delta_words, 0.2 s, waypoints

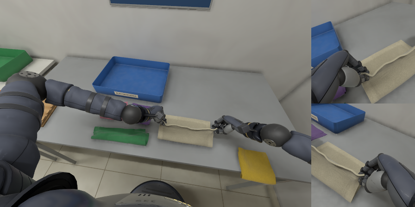R 287 555 267, -41 91 -3, -5 1 100, 0, tips 15 44 122, 21 57 125, 5 52 124, -12 51 122, -27 54 109. L 38 555 313, 40 91 -15, -35 -1 -94, 0, tips 16 -40 125, 23 -53 126, 4 -50 125, -13 -46 121, -28 -49 109. Base. Head 10 52. Camera 645, 0 79 61, 100 0 0

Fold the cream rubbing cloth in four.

R right 10 down 26 away 41 tipnear 14 ccw 2 tipright 1t502509496i500492497m500500500r500501500l500500500 L right 9 down 26 away 44 tipnear 13 cw 1 tipleft 6 open 1t501479491i498513495m500505498l500499500 B500500499 E500500
